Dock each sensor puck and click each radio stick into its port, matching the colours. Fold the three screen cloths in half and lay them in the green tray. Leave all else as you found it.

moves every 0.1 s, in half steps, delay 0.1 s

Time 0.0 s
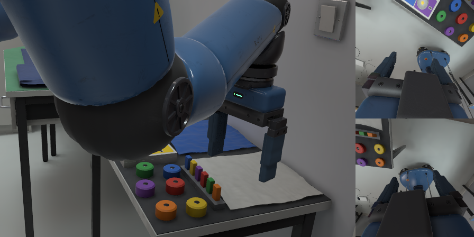C520 R528572388500600500566500425094e490525319 L446562468500600500566500425094e415526398

hold
B501502499
B502507497
B505515495
B507523492
L497504507 B510531489
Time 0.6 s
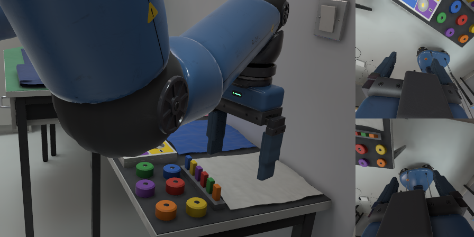C520 R527572390500600500565500424094e489525321 L446561471500600501565501424094e414526401

B512537486
B514543484
B516548482
B517553480
B519557479
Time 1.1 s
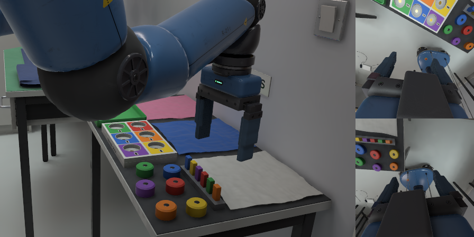C520 R523572407500600500561500420094e481525338 L446562492500600500561500421094e411526421

B520561477
B521564476
B522565476
B523566476
B523566475
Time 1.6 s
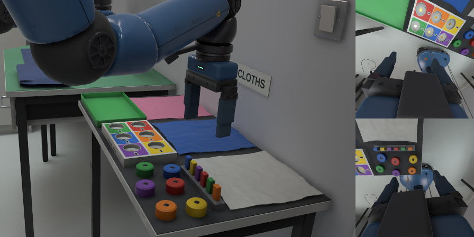C520 R517572432500600500553500415094e470525366 L448562523500600500553500415094e407526455

B522566475
B521564476
B520562477
B519559478
B518555479
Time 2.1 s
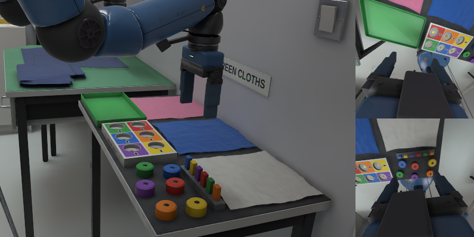C520 R514572457500600500545500411094e461525396 L454562555500600500545500411094e407526491

B517551481
B515545483
B513539486
B510532488
B508526490
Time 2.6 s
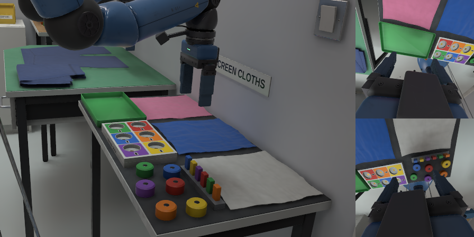C520 R514572476500600500539500408094e457525419 L460562577500600500539500408094e409526517

B506519493
B504511496
hold
hold
hold
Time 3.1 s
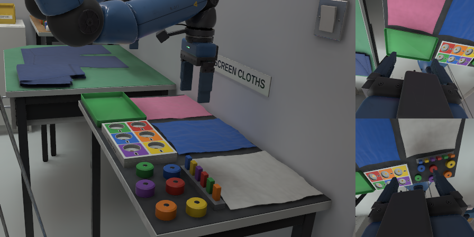C520 R514572481500600500537500407094e455525427 L462562583500600500538500407094e410526526

hold
hold
hold
hold
hold
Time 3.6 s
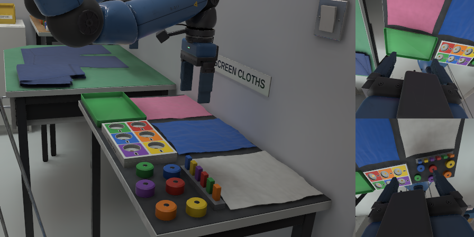C520 R514572480500600500537500407094e455525426 L462562582500600500538500407094e410526526

hold
hold
R498504499 L498502499
R500514500e500516500 L500514500e500516500
R500528500e500532500 L499530502e500532500
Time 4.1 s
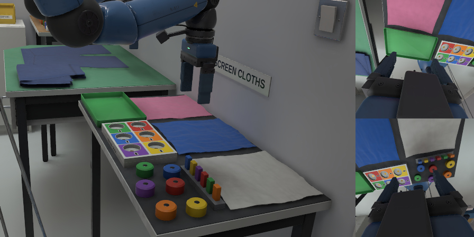C520 R514573480500600500537500407094e455525427 L462562582500600500538500407094e410526526

R500542500e500542500 L500542500e500542500
R502552501e500542500 L502550501e498542499
R500550500e500542500 L500550500e498542499
R498540499e500542500 L498542499e498542499
R498540499e500542500 L498540499e500542500
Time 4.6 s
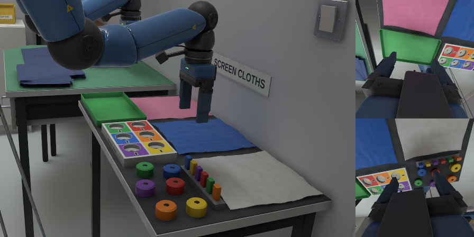C520 R514585480500600500537500407094e455535426 L462575582500600500538500407094e410537526

R500540500e500542500 L500540500e500542500
R500540500e500542500 L500540500e500542500
R500540500e500542500 L500542500e500542500
R500540500e500542500 L500540500e500542500
R500538500e500542500 L500538500e500542500
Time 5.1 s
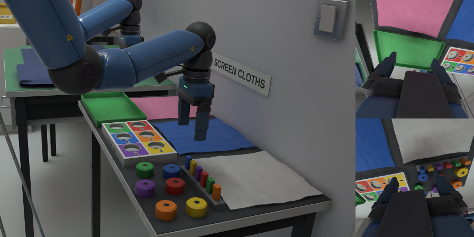C520 R514597480500600500537500407094e455547426 L462587582500600500538500407094e410548526

R500530500e502540501 L500528500e503540503
R500516500e502528501 L498516499e502526501
hold
L500500500
hold
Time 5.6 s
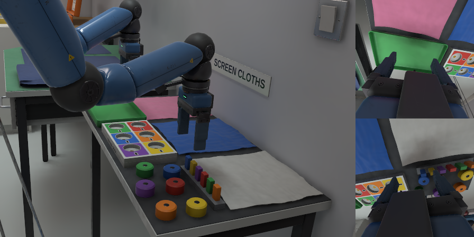C520 R514602480500600500537500407094e455555427 L462592582500600500538500407094e410557526

hold
E498501
E482504
E457511
E436516
E433517
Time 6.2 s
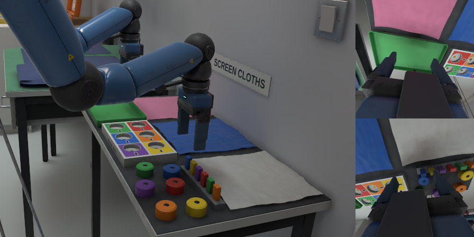C520 R514602480500600500537500407094e455555427 L462592582500600500538500407094e410556526

E452512
hold
hold
hold
hold
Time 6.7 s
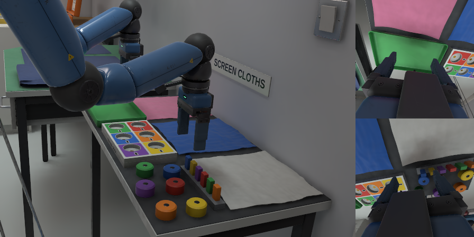C520 R514602480500600500537500407094e455555427 L462592582500600500538500407094e410556526

hold
hold
R491502490500500500492
R480506479500500500477
R471510471500498500500
R465514464500498500462
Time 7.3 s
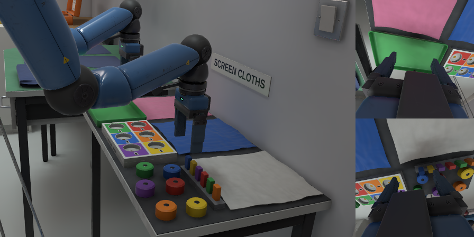C520 R511603477500600500538500407094e453556425 L462592582500600500538500407094e410556526

R464518462500498500500
R467524465
R477528476
R488530487
R495526496
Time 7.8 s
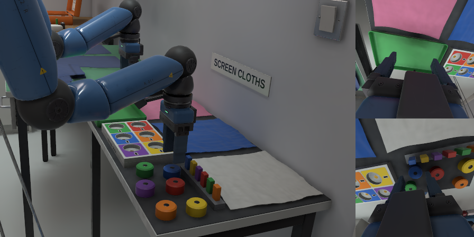C520 R503609469500600500539500408056e444561416 L462592582500600500538500407094e410556526

R498520499
R498510499
hold
hold
hold
R502508501
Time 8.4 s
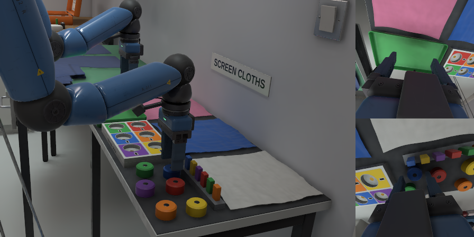C520 R503613468500600500539500408056e443561415 L462592582500600500538500407094e410556526

R502516501
R502518501
R502518501
R502514501
R502510501
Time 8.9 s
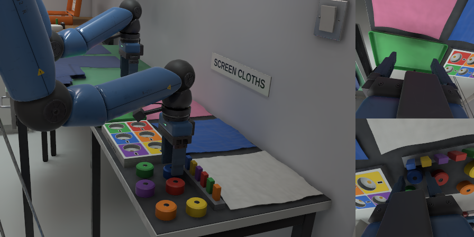C520 R503616468500600500539500408056e444561415 L462592582500600500538500407094e410556526

R500506500
hold
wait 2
R500500500500500500494
hold
hold
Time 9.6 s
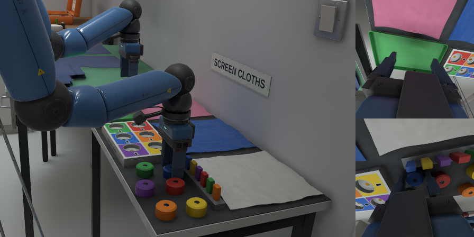C520 R503618469500600500539500408056e444561415 L462592582500600500538500407094e410556526

R500498500
R500498500500500500494
hold
R500500500500500500494
hold
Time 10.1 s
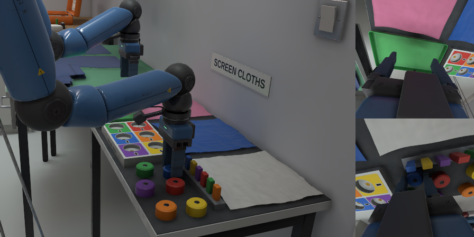C520 R504618469500600500539500408043e444561415 L462592582500600500538500407094e410556526

hold
hold
R500500500500500500494
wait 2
R500484500
R499466502
R495448507
R486440514
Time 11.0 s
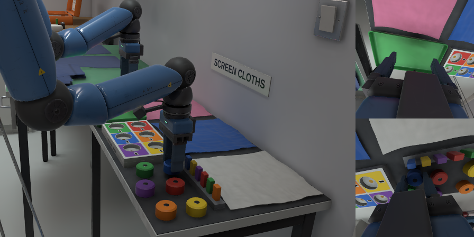C520 R503613469500600500539500408043e444561416 L462592582500600500538500407094e410556526

R468454537
R450474560
R440490573
R438498574
R438500574
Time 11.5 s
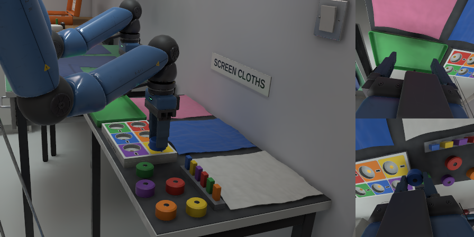C520 R492605483500600499539499408043e443560420 L462592582500600500538500407094e410556526

R438500574
R440498573
R442498569
R447500562
R454502555
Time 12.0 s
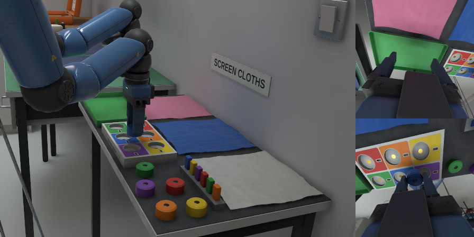C520 R475605502500600499539499408043e441557430 L462592582500600500538500407094e410556526

R465510544
R475518531
R484522517
R493520506
R500512500
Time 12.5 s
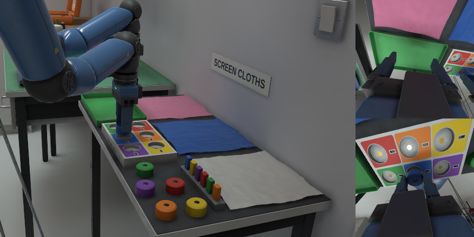C520 R468609512500600500539500408043e440555437 L462592582500600500538500407094e410556526

hold
hold
hold
R500506500
R500512500
R500516500
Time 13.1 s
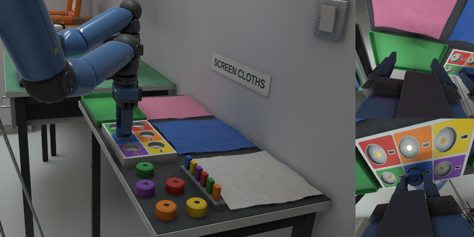C520 R468610511500600500539500408043e440555437 L462592582500600500538500407094e410556526

R500516500
R500514500
R500512500
hold
hold
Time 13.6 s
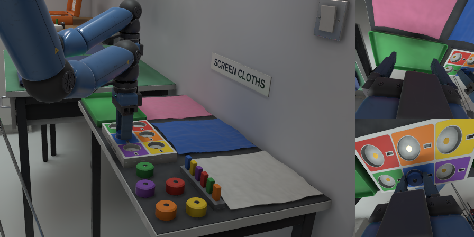C520 R468614512500600500539500408043e440555437 L462592582500600500538500407094e410556526

hold
R500510500500500500490
R500514500
R500516500
R500520500
hold
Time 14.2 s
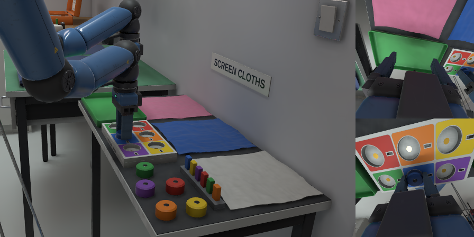C520 R468614512500600500539500408043e440555437 L462592582500600500538500407094e410556526

hold
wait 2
R500510500
R500502500500500500512
R500500500
hold
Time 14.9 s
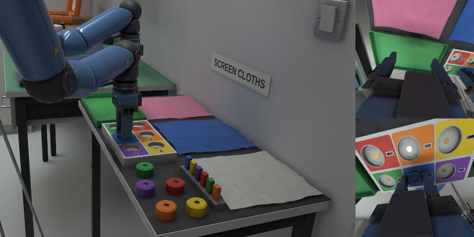C520 R468614512500600500539500408042e440555437 L462592582500600500538500407094e410556526

R499500497
hold
hold
hold
hold
R501482498
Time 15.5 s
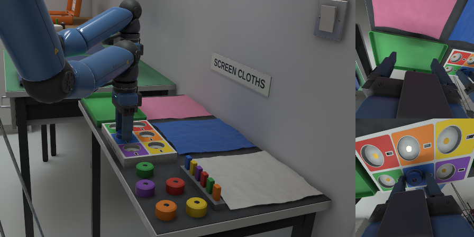C520 R468614512500600500539500408054e439555437 L462592582500600500538500407094e410556526

R503466493
R511466472
R522476446
R532488427
R537496414
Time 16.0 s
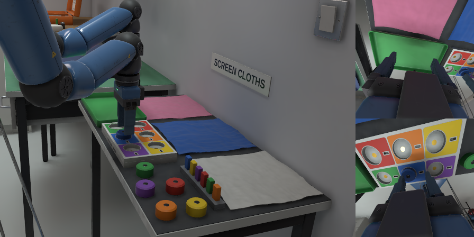C520 R471607506500600500539500408054e439557432 L462592582500600500538500407094e410556526

R540500408
R540502408
R538502412
R537502416
R533514429
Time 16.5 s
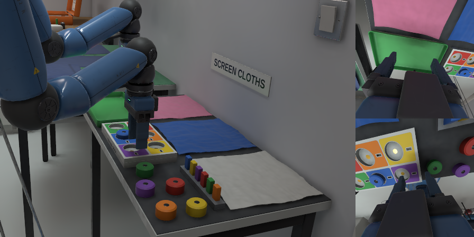C520 R481607481500600500539500408054e437562416 L462592582500600500538500407094e410556526

R524528447
R512538470
R505542489
R501534498
R499522502
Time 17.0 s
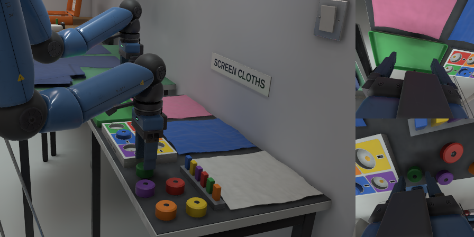C520 R487615469500600500539500408054e434563409 L462592582500600500538500407094e410556526

R499510502
R500502500
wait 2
R500500500500500500460
R500500500500500500460
R500500500500500500460
hold
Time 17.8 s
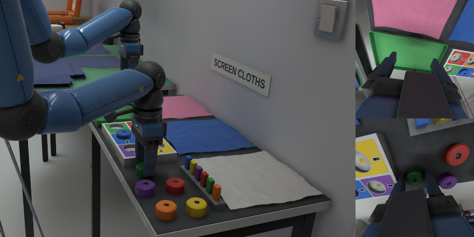C520 R487618469500600500539500408054e434563409 L462592582500600500538500407094e410556526

hold
R500498500500500500490
R500498500500500500490
R500500500500500500490
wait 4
R500482500
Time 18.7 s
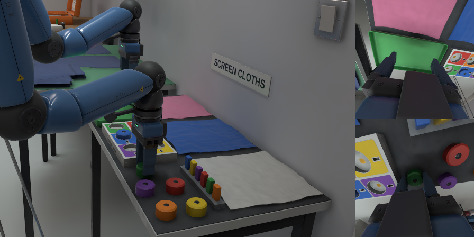C520 R487618469500600500539500408042e434563409 L462592582500600500538500407094e410556526

R499462502
R498446506
R491438516
R480452544
R469472572
